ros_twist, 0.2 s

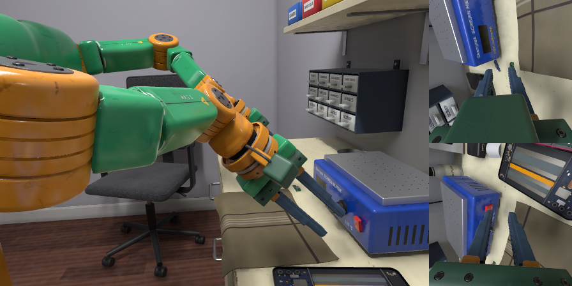R 519 -89 800, 69 10 -71, -71 -10 -70, 26. L 525 126 801, 70 -6 -71, -71 5 -70, 26. Camera 362 -443 1017, 2 96 -26, 100 -3 -6

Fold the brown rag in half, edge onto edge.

right_twist: {linear: {x: -0.019, y: -0.002, z: 0.042}, angular: {x: 0.00, y: -0.02, z: 0.00}}
right_gripper: {position: 0.026}
left_twist: {linear: {x: -0.021, y: -0.002, z: 0.040}, angular: {x: 0.00, y: -0.02, z: 0.00}}
left_gripper: {position: 0.026}
